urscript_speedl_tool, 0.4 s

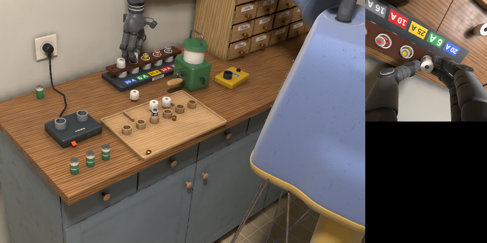R -109 862 1671, 0 100 -1, -41 -1 -91, 24, tips 0 -24 177, 15 22 178, -15 22 179. Camera 1817, 5 57 82, 100 -9 0

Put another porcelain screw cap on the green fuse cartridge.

speedl(in_tool([-0.002, 0.001, -0.015, -0.01, 0.00, -1.73]), a=5)
rq_move(206)
set_thumb([0.000, -0.012, 0.003])
set_index([0.000, 0.012, 0.002])
set_middle([0.000, 0.013, 0.002])
